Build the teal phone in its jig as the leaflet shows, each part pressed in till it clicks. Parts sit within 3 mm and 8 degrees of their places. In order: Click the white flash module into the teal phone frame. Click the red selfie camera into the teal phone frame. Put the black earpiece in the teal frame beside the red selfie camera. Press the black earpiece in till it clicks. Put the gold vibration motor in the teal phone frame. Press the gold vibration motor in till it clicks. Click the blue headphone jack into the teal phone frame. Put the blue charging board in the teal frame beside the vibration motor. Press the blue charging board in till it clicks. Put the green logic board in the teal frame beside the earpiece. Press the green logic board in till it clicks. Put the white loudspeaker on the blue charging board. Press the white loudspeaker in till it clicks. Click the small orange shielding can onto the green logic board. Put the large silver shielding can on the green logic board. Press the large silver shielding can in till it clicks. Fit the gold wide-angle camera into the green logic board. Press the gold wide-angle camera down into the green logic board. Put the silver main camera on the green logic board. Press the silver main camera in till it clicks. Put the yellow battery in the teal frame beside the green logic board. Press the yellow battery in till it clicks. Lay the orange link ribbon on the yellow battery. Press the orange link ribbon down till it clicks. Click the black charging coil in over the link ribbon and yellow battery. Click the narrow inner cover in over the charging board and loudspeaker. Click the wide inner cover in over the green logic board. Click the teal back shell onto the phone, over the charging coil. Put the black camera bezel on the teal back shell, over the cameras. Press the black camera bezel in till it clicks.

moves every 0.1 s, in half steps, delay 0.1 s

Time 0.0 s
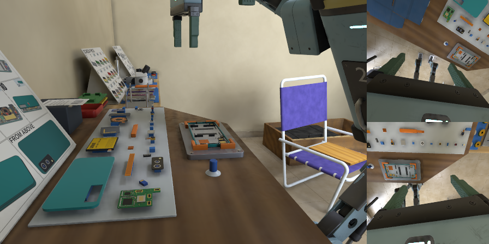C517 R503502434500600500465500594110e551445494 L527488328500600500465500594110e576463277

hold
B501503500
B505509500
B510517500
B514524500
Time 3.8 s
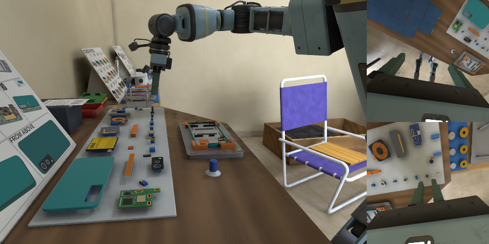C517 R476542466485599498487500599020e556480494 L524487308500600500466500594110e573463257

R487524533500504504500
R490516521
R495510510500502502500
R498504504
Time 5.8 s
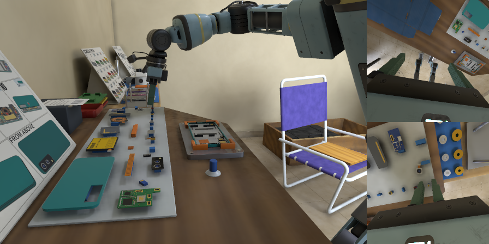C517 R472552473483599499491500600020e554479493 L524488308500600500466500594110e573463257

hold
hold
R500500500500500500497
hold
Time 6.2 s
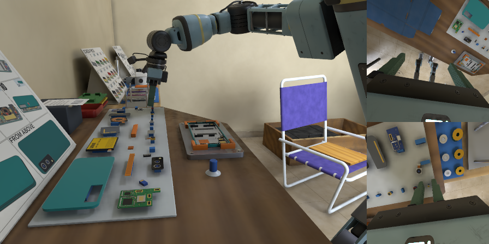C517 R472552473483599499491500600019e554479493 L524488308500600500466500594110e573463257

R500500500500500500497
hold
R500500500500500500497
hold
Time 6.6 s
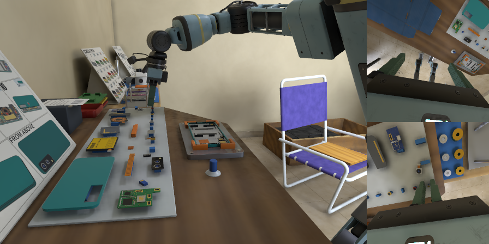C517 R472552473483599499491500600014e554479493 L524488308500600500466500594110e573463257

R500500500500500500497
hold
R500500500500500500497
hold
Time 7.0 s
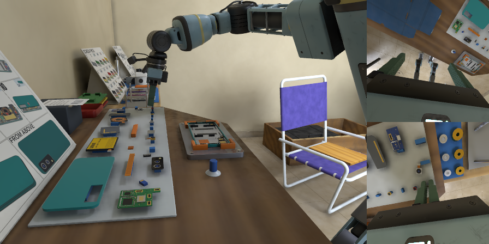C517 R472552473483599499491500600007e554479493 L524488308500600500466500594110e573463257

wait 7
R500494500
R500486500
R502476498
R503470494
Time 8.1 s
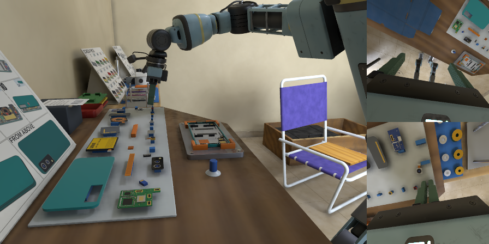C517 R472551473483599499491500600006e554479493 L524488308500600500466500594110e573463257

R510468481
R519472468
R530482451
R539494437
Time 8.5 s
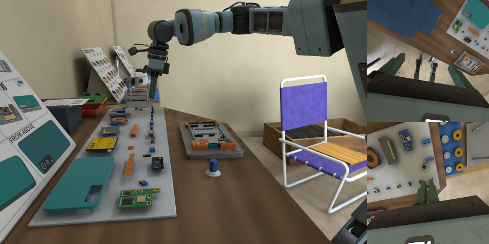C517 R474544469483599498491500600006e556481495 L524488308500600500466500594110e573463257

R544500428
R544500428
R544498428
R544498428
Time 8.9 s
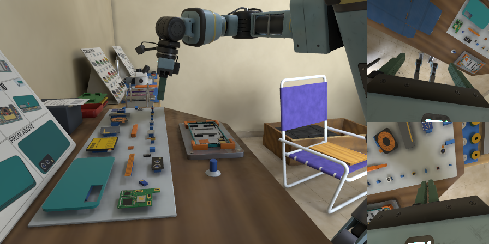C517 R483543454483599499491500600006e558485496 L524488308500600500466500594110e573463257

R544500428e489472493
R544500428
R542500428
R542498428498500500500
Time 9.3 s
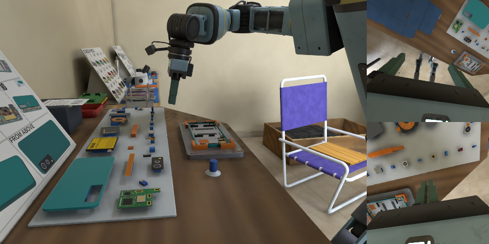C517 R493543438483599499491499600006e555478494 L524488308500600500466500594110e573463257

R542500428
R542500428
R542500428
R542500428
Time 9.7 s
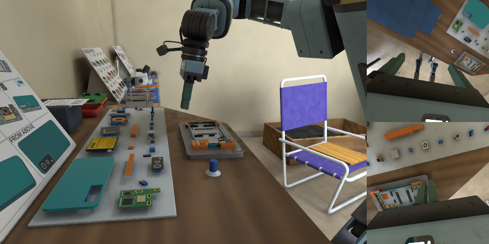C517 R503543422483598499491500600006e549465487 L524487308500600500466500594110e573463257

R542500428
R542498428
R542498428
R542500428
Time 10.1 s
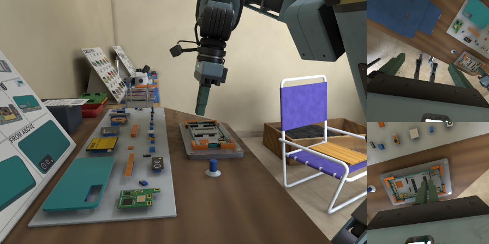C517 R512543406483598499491500600006e540454474 L524487308500600500466500594110e573463257

R537508439
R528516453
R518524470e473508464
R511526485e477526486
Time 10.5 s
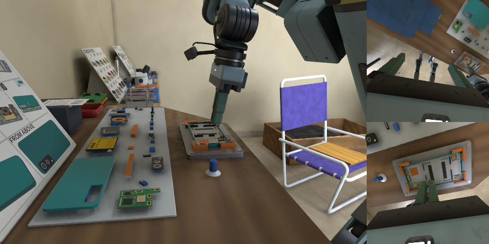C517 R520545393483598499491500600006e532448458 L524488308500600500466500594110e573463257

R503522494e482532502
R500516498e488526505
hold
hold
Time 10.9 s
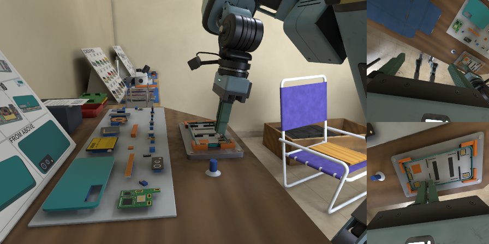C517 R521549390483599498491500600006e527454456 L524487308500600500466500594110e573463257

hold
hold
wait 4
R500502502
hold
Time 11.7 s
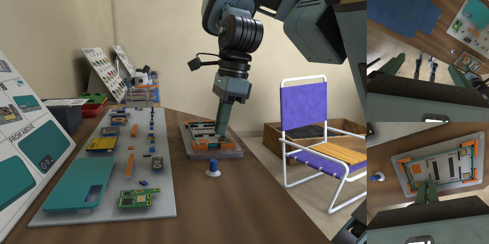C517 R521550390483598498491500600006e527454457 L524488308500600500466500594110e573463257

R500502502
R500502502
R500504502
hold
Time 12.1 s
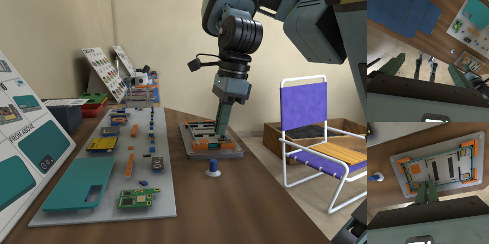C517 R521550391483598498491500600006e527455457 L524488308500600500466500594110e573463257

R500502500
R500502500
R500502500502498498500
hold
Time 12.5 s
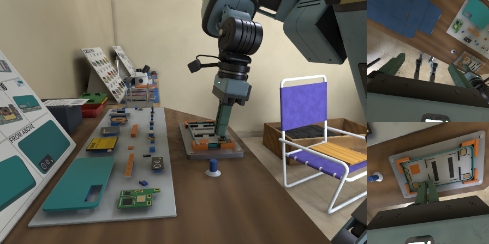C517 R521551391483599498491500600006e527455457 L524488308500600500466500594110e573463257

R500500500500500500500
hold
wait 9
R500502500
hold
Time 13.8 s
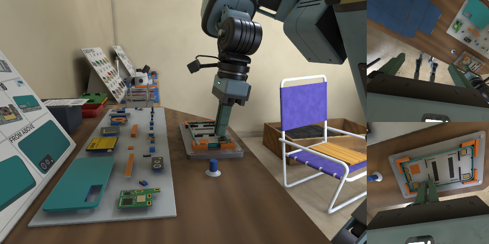C517 R521551391483599499490500600006e527455457 L524488308500600500466500594110e573463257

hold
hold
hold
R500502500
hold
hold
hold
R500502500
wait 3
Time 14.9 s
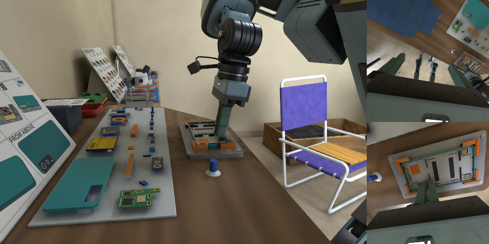C517 R521551391483599498490500600006e527455456 L524487308500600500466500594110e573463257

hold
R500504502
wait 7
R500502500
R500500500500500500506
hold
hold
hold
hold
hold
R500494500
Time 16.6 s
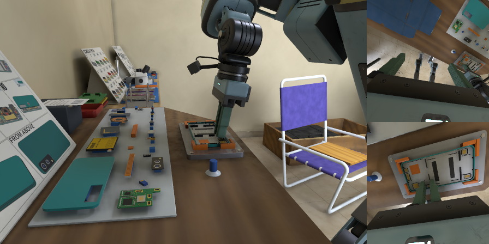C517 R522551391483599498490500600012e527455457 L524487308500600500466500594110e573463257

R500486500
R500476502
R498470504500498500500
R491468513502492500500
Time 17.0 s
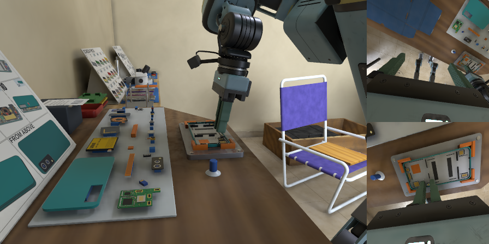C517 R521547391483599498490500600012e528454458 L524488308500600500466500594110e573463257

R486472523502486498500
R477484536502478498500
R470494545504472498506
R468500549504472498500
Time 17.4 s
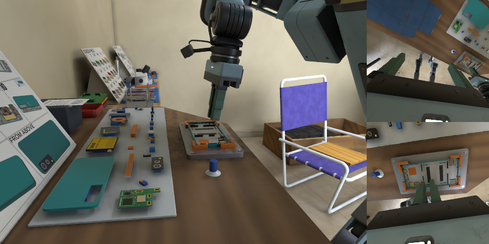C517 R518543397485599497477499597012e534453466 L524488308500600500466500594110e573463257

R468502551502470498500
R468502551504468498500
R466502551504468498500e528538546
R466502551504470498500
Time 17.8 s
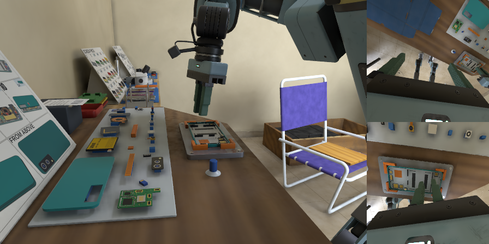C517 R510543408487599496455498589018e540460477 L524487308500600500466500594110e573463257

R466502551504470500500
R468500551504470500500
R470500551504470498500
R470502551504470498500
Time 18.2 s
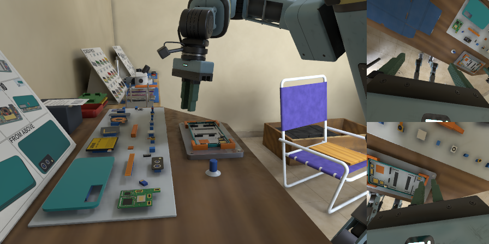C517 R504543419489599496438497578018e546468486 L524488308500600500466500594110e573463257

R468502551504468498500
R468502553504468498500
R468500551502470498500
R468500551502470498500
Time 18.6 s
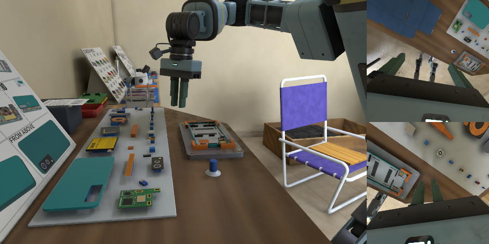C517 R496543431493600496419497559018e550473490 L524488308500600500466500594110e573463257

R468502553504468500500
R468502553504468500500
R468500551504470498500
R468500551504470498500
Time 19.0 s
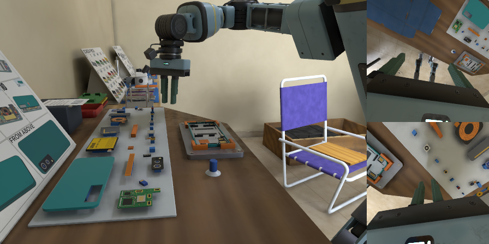C517 R489544443495600496407497538018e552476492 L524488308500600500466500594110e573463257

R468502551504470498500
R468502553504470498500
R468502553504468500500
R468500551504468500500
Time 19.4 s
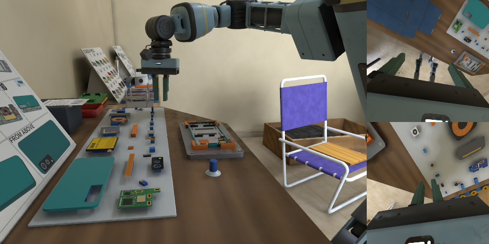C517 R482544455498600497401499515018e551475491 L524488308500600500466500594110e573463257

R468502551504470498500
R473510542502476498500
R479520532502482500500
R488528519502490500500
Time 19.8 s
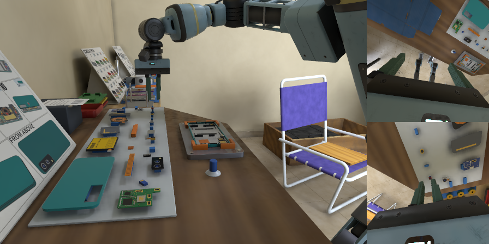C517 R476546465500600499400500495018e548474488 L524488308500600500466500594110e573463257

R495530508502494500500
R498524502
R498516500
R500508500
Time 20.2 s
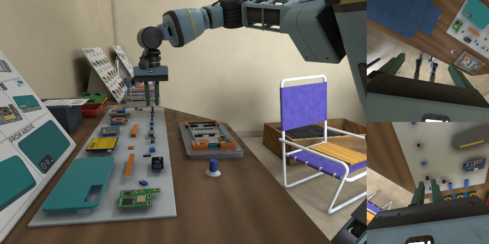C517 R475551466500600500400500490018e546474487 L524488308500600500466500594110e573463257

hold
hold
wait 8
R500502500
R500504498
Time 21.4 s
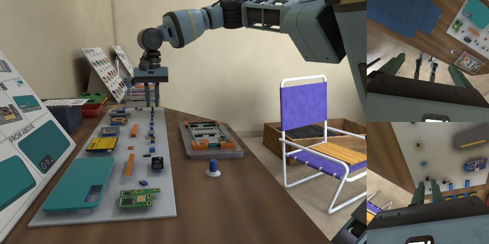C517 R475552466500600500400500491018e546474487 L524488308500600500466500594110e573463257

hold
R498504498
hold
R500502500
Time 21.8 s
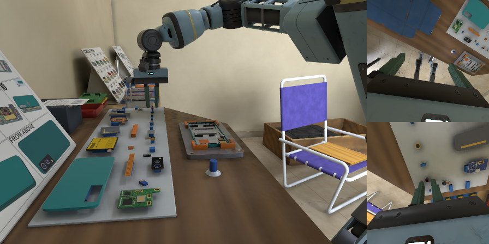C517 R474553466500600500400500491018e545474487 L524488308500600500466500594110e573463257

R500502500
hold
hold
R500500498
hold
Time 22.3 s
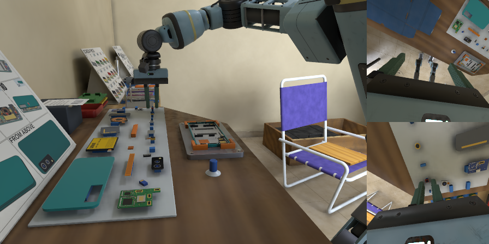C517 R474553466500600500400500491018e545474486 L524488308500600500466500594110e573463257

hold
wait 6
R500500502
hold
hold
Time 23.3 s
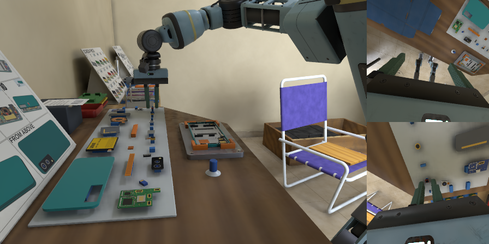C517 R475553466500600500400500491018e545474486 L524488308500600500466500594110e573463257

R500500500498502500497
hold
R500500500500500500497
hold
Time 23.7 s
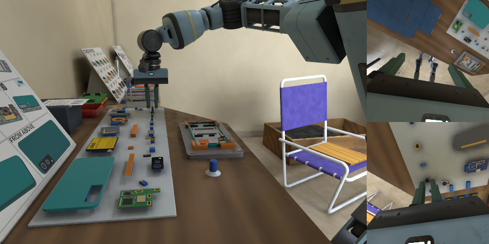C517 R475553466500600499400500492012e545474487 L524488308500600500466500594110e573463257

R500500500500500500497
hold
R500500500500500500497
hold
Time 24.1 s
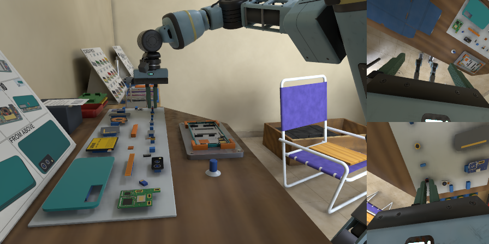C517 R475553466500600499400500491008e545474487 L524488308500600500466500594110e573463257

hold
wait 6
R500494500
R500488500
R500478498
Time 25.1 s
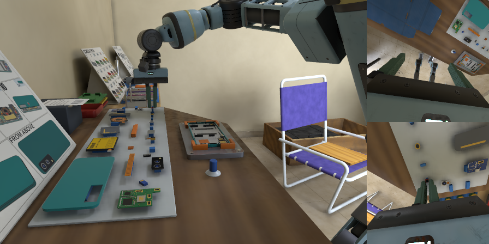C517 R474552466500600499400500491007e545474487 L524488308500600500466500594110e573463257

R503472492
R508472477
R517478462
R524486446
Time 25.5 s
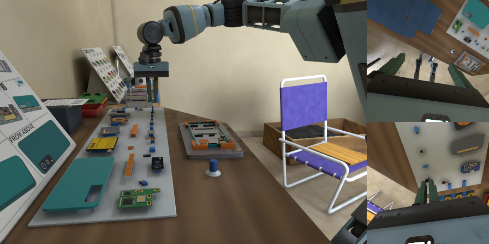C517 R476547463500600499400500491007e546473487 L524488308500600500466500594110e573463257

R531496433
R532500427
R532498427500500500500e493490493
R530498427e489490489
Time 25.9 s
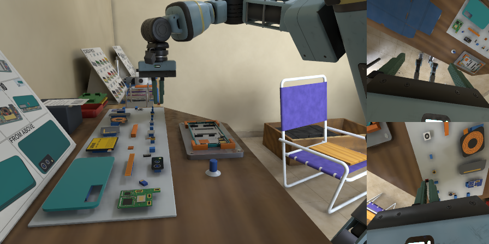C517 R482545448500600500400500491007e547471487 L524488308500600500466500594110e573463257

R532500427
R532500427
R530498427
R530498427
